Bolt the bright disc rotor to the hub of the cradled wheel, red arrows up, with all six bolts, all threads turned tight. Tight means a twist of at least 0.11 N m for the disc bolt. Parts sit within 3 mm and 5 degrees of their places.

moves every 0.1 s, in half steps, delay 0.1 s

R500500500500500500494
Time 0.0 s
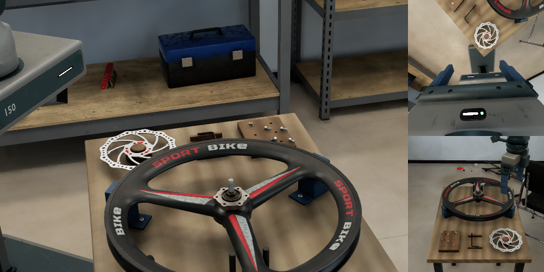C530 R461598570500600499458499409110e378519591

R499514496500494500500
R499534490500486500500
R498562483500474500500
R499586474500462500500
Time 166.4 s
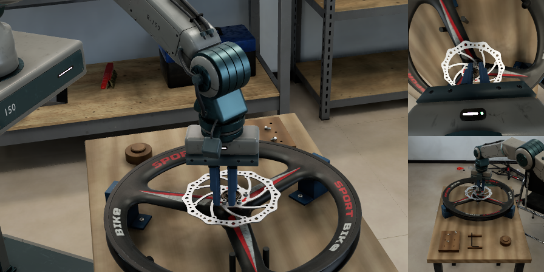C530 R504666475500600500400500502008e446581535

R500500500500606500500
R501500501500614500500
R501500501499614501500
R503500500499598501497
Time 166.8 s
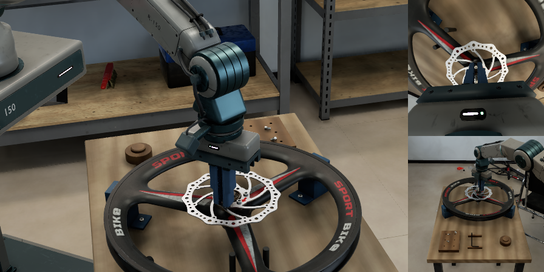C530 R503666475500600500419500558006e448582537

R501500499500522500500
R501500499501438499506
R501500499501394499500
R500500500500386500500
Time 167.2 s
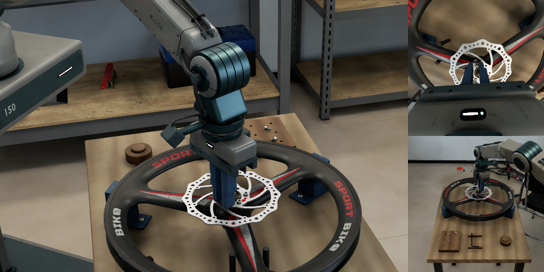C530 R504666475499600500431499573012e449582537

R500498500499386499500
R500500500500402500497
R499500499500478500500
R500500500500560500487
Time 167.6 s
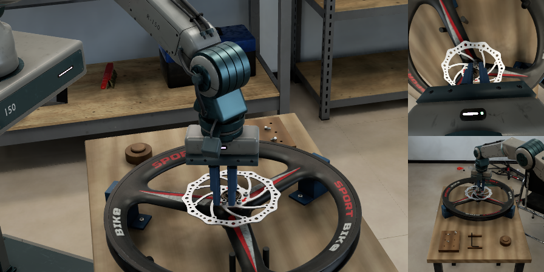C530 R504666475499600499400499502012e446581535

R500500503500604500500
R501500501500614500500
R501500501500614500500
R503500500500598500497e516510518
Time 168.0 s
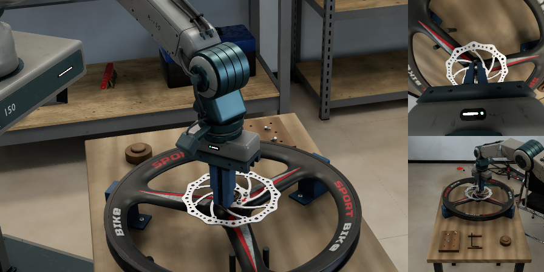C530 R503666475499600500418499558006e448582537

R503500500500522500500
R503500500500440500506
R503500500500396500500
R499500499500386500500
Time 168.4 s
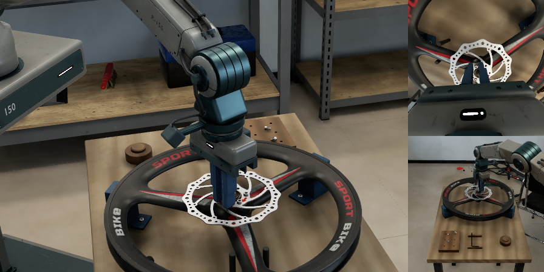C530 R504666475499600500431499573012e449583538

R500498500501386499500
R499498499501402499497
R499500499500478500500
R500500500500560500489
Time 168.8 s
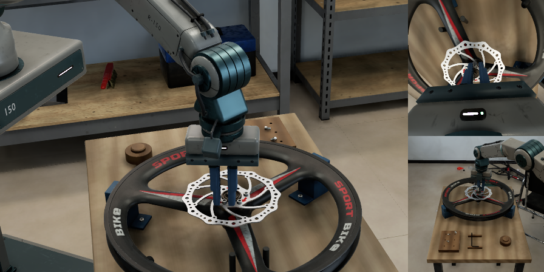C530 R504666475499600500400499503011e447581535

R501500501500604500500
R501500501500614500500
R501502501499614501500
R503502500499598501500
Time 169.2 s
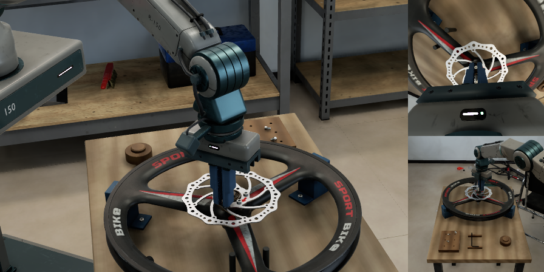C530 R503666475499600500419499558006e448582537

R503502500499522499500
R503502500499438499510
R501502499501396499506
R501500499501386499500
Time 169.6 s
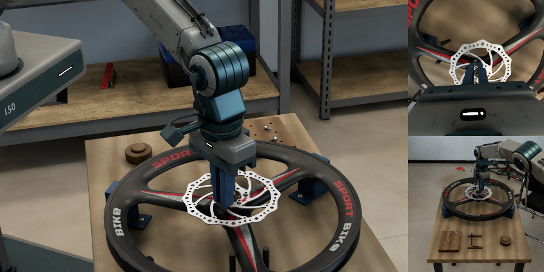C530 R503666475499600499431500573016e449582538

R499498499501386499500
R500498500500402500497
R500500500500478500500
R500500500500560500491
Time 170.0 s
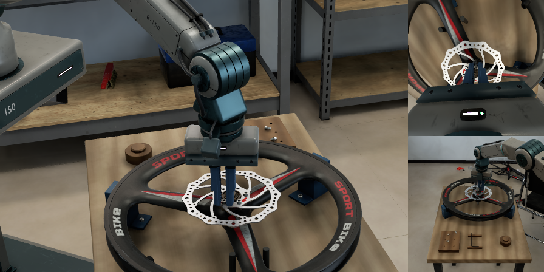C530 R504666475499600500400499502008e446581535

R500500500500604500500
R501500501499614501500
R501500501499614501500
R503500500500598500497
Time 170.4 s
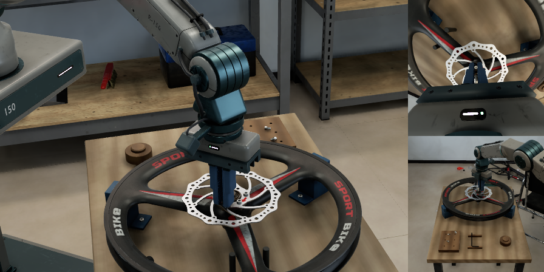C530 R503666475499600500418499558007e448582537

R503500500500522500500
R501500499500440500506
R501500499500394497500
R499500499501386499500
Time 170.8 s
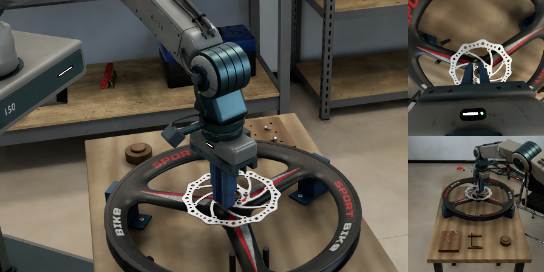C530 R504666475499600500431499573013e449583538

R499498499500386500500
R501500501500394500500
R500500500500432500500
R499500501500474500500
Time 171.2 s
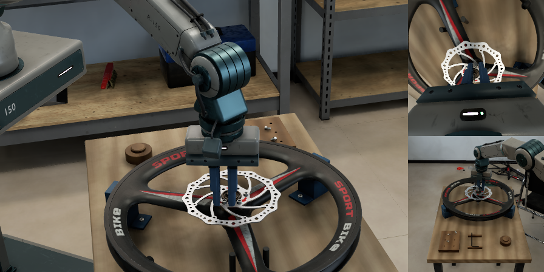C530 R504666475499600500400499500013e446581535

hold
hold
R500500500500546500496
R500500500500592500487
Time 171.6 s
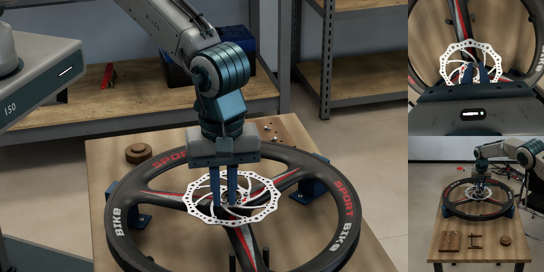C530 R504666475499600500401499489013e446581535

R500500500500612500500
R500500500500614500500
R500500500500614500500
R501500499499598501497
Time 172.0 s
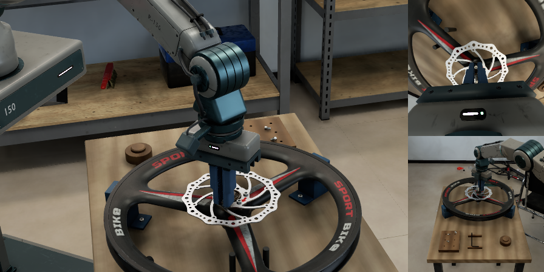C530 R504666475499600500419499558007e448582537

R501500499499522501500
R501500499500440500505
R501500499501396499500
R500500500501386499500
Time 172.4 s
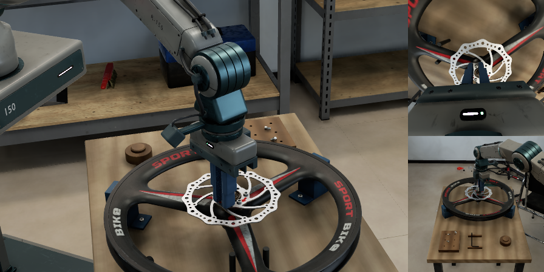C530 R504666475499600500432499573012e449582538

R500498500501384499500
R500498500500400500497
R499500499500478500500
R499500501500562500491
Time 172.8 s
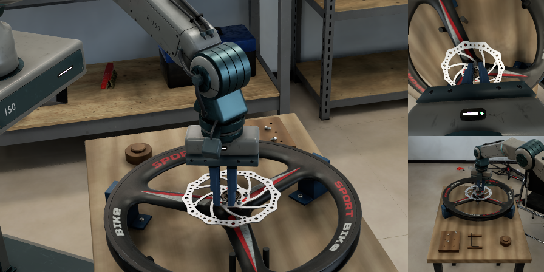C530 R504666475499600500400499502008e446581535

R500502500500606500500
R501500501499614501500
R501500501499614501500
R503500500499598501497
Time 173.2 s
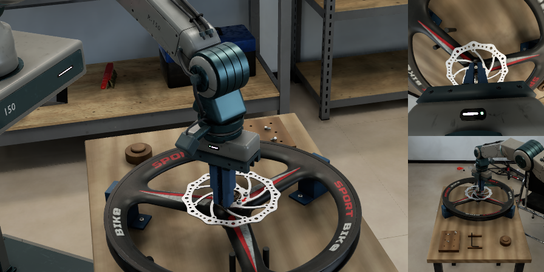C530 R503666475499600500419499558007e448582537

R503500500500522500500e507506507
R501500499500438497506
R501500499500394497500
R499500499500386500500
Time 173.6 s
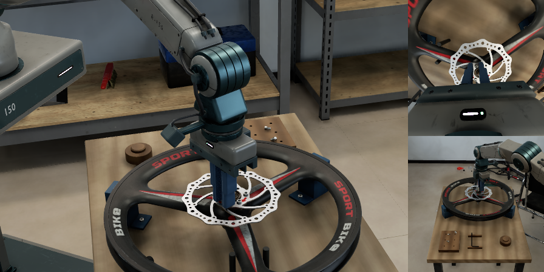C530 R504666475499600500431500573013e449582538

R500500500500386500500
R500500500500402500496
R500498500500478500500
R500500500500562500492
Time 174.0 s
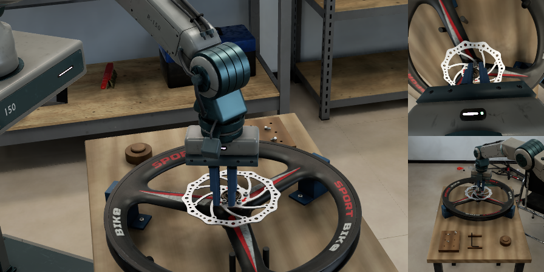C530 R504666475500600500400500503008e446581535

R500500500500604500500
R500500500500612500500
R501500501500614500500
R503500500499600501509
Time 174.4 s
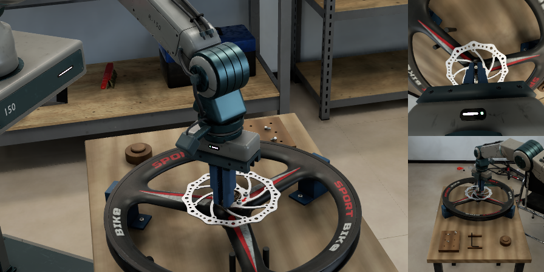C530 R503666475500600500418500558007e448582537

R501500499499522501500
R501500499500438500510
R501500499501394499505
R500500500501386499500
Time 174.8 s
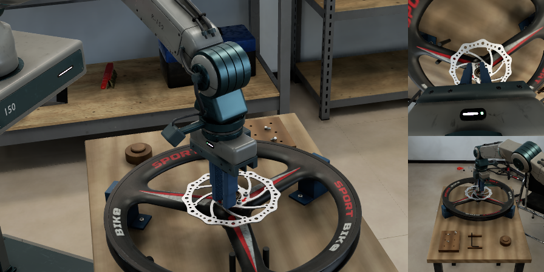C530 R504666475499600500431499573017e449583538

R500498500501386499500
R500500500500402500497
R499500499500478500500
R499500501500562500491
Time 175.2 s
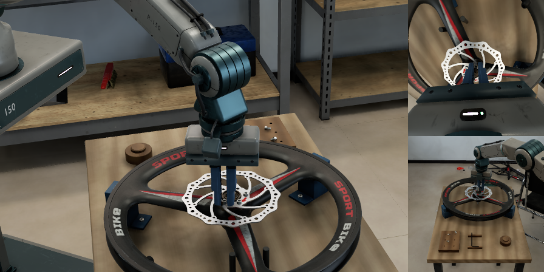C530 R504666475499600500400499502009e446581535

R501500501500604500500
R501500501500612500500
R501500501500614500500
R503500500499600501497
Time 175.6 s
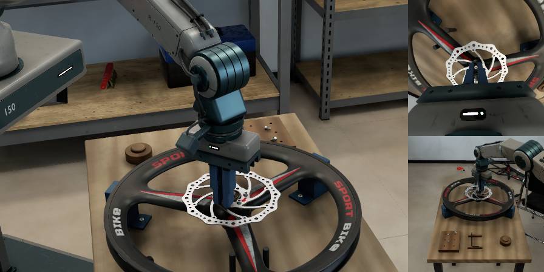C530 R503666475499600500418499558007e448582537

R503500500500522500500
R503500500499438499506
R501500499500394497500
R500500500500386500500
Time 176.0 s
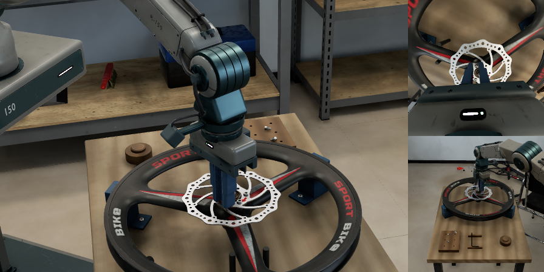C530 R504666475499600500431500573013e449582538

R499498499500386500500
R500500500500402500496
R500500500500478500500
R500500500500562500492
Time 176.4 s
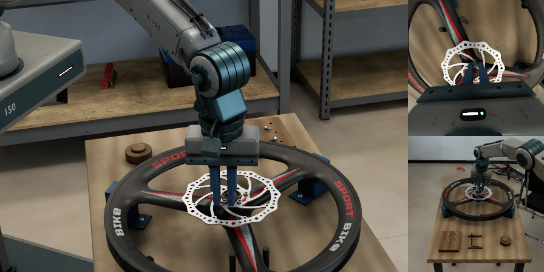C530 R504666475500600499400500502008e446581535

R500500500500604500500
R500500500500614500500
R501500501500614500500
R501500501500598500500
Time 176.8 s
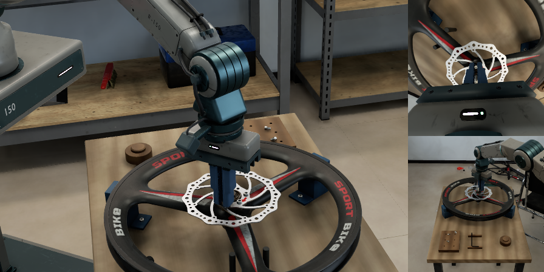C530 R504666475500600500419500558006e448582537

R501500499500522500500
R501500499500438500510
R501500499500394500506
R500500500500386500500
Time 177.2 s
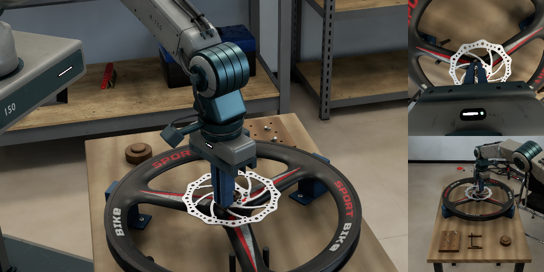C530 R504666475499600500431500573016e449582538

R500498500500386500500e492496491
R500500500501394499500
R500500500501432499500
R499500499500474500500
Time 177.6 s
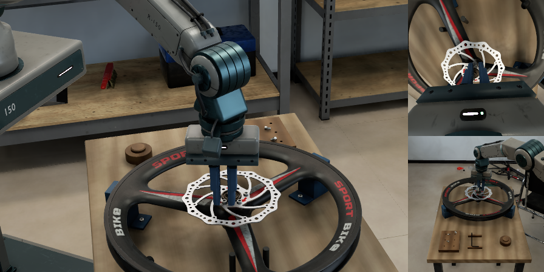C530 R504666475500600500400500500012e447581535

hold
hold
hold
R499500501500546500497
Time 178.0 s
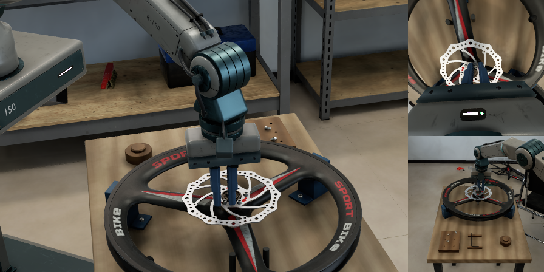C530 R504666475500600500401499489012e446581535

R500500500500592500488
R500500500500612500500
R500500500500614500500
R500500500499614501500
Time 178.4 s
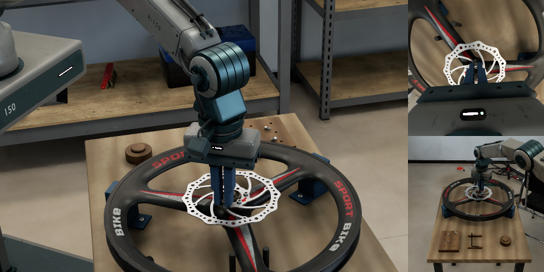C530 R504666475500600500408500540006e448582537

R501500499499598501500
R501500499500522500500
R501500499500438500510
R501500499500394500506
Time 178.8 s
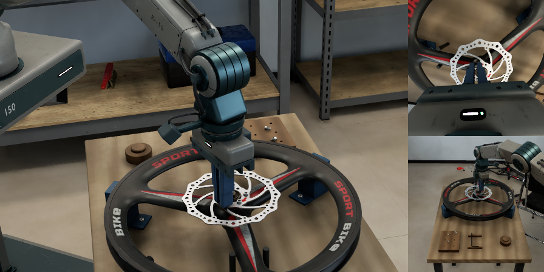C530 R503666475499600500445499583006e450583539

R501500499501386499500
R500500500501386499500
R499500499501400499497
R500500500500478500500
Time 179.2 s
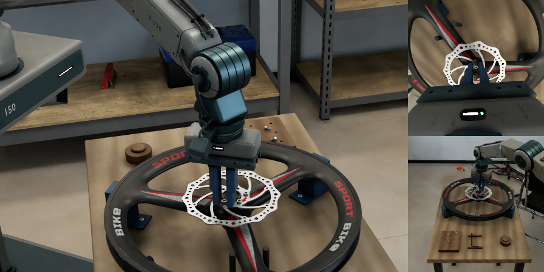C530 R504666475499600500402499519012e447582536

R500500500500562500492
R500500503500604500500
R501500501500612500500
R501500501499614501500
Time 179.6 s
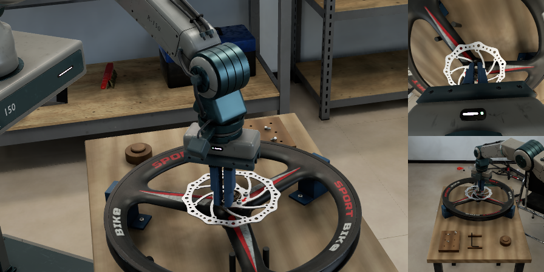C530 R503666474499600500408499540007e447582536

R503500500499600501497
R503500500499522499500
R503500500500438497506
R503500500501394499500
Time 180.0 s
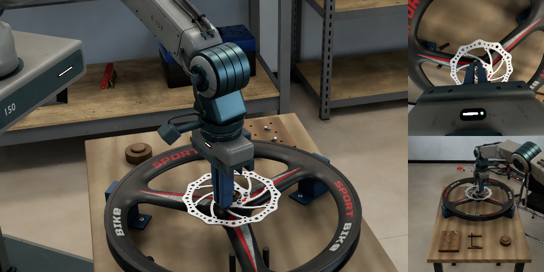C530 R503666475499600500445500583006e449583538

R500500497500386500500
R499498499500386500500
R500498500500402500496
R500500500500478500500
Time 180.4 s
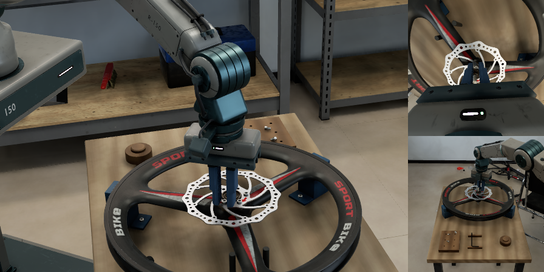C530 R504666475499600500402499519013e447581536

R500500500500562500492
R500500500500604500500
R500500500500612500500
R500500500500614500500
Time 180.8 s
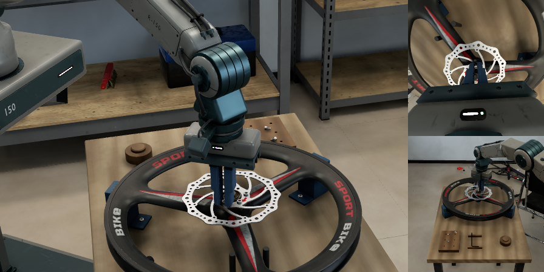C530 R504666475499600500408499540006e447582536

R501500501499600501497
R501500499499522501500
R501500499500438500506
R501500499501394499500
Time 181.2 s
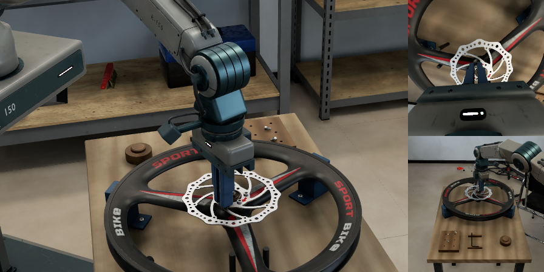C530 R503666475499600500444499583006e449583538

R500500500501386499500
R500500500501386499500e491496492
R500500500500402500496
R500500500500478500500
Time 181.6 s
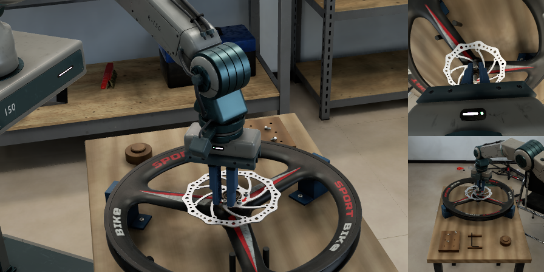C530 R504666475499600500402499519012e447582536

R500500500500562500487
R500500500500606500500
R500500500499614501500
R500500500499612501500
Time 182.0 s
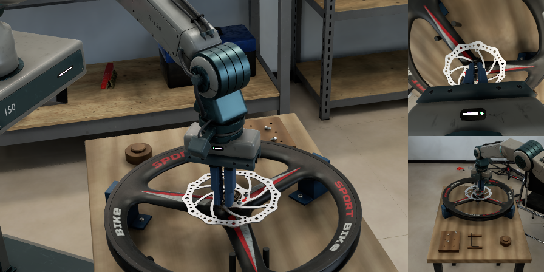C530 R504666475499600500408499540007e448582537

R500500500497598500509
R501500499499522499500
R501500499500440500510
R501500499501396499505
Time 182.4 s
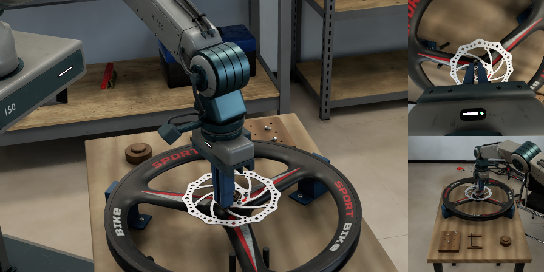C530 R504666475499600500444500583007e450583539

R500500500501386499500
R499498501500386500500
R500498500500402500497
R500500500500478500500
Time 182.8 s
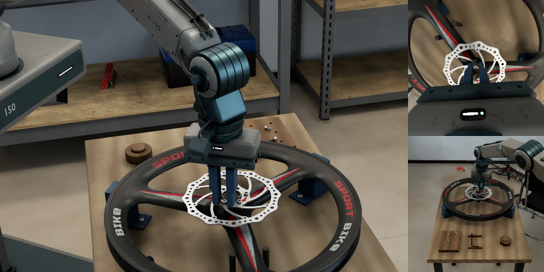C530 R504666475500600500402500519012e447581536

R499500499500562500491
R500500503500604500500
R501500501500612500500
R501500501500614500500
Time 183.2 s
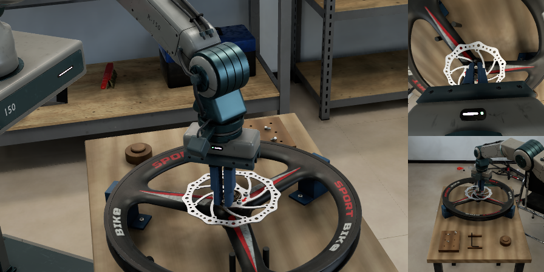C530 R504666475500600500408500540007e448581537

R501500501500600500497
R503500500500522500500
R503500500500438500506
R503500500500394500500
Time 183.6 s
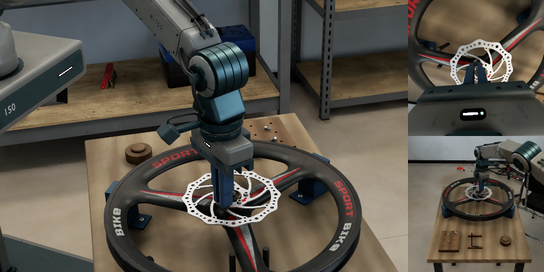C530 R503666475499600500445500583007e449582539

R499500499500386500500
R499498499500386500500
R499500499501394499500
R500500500501432499500
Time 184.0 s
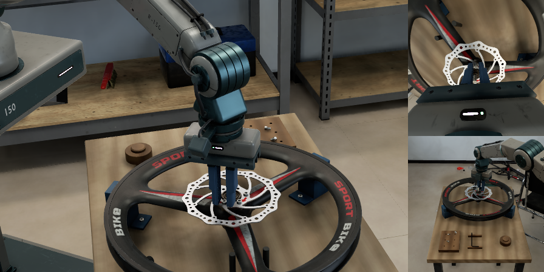C530 R504666475499600499402500519013e447581536

R500500500500474500500
hold
hold
R500500500500546500496
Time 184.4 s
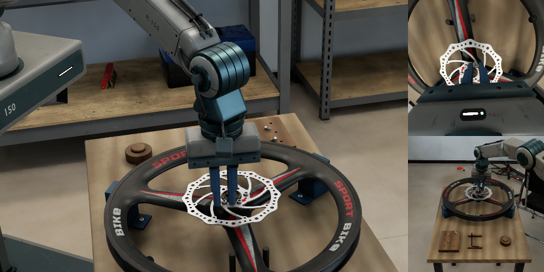C530 R504666475500600500401500489013e446581535

R500500500500592500487
R501500501500612500500
R500500500500614500500
R500500500500614500500
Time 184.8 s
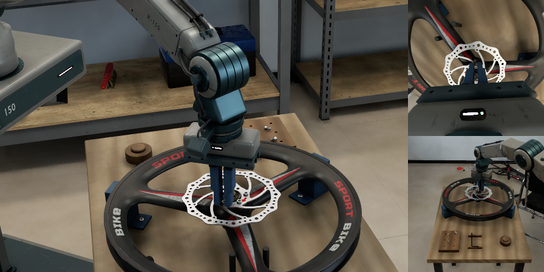C530 R504666475500600500408500540006e447581537

R501500499499598501497
R501500499499522501500
R501500499500440500506
R501500499501396499500
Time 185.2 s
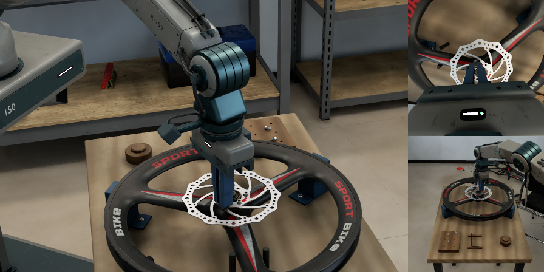C530 R503666475499600500444500583006e449583539

R500500500501386499500
R500500500500386500500
R500500500500400500496
R499500499500478500500
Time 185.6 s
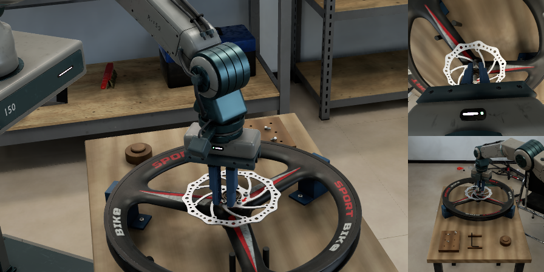C530 R504666475499600500402500520012e447581536

R500500500500562500492
R500500500500604500500
R501500501500612500500
R501500501499614501500
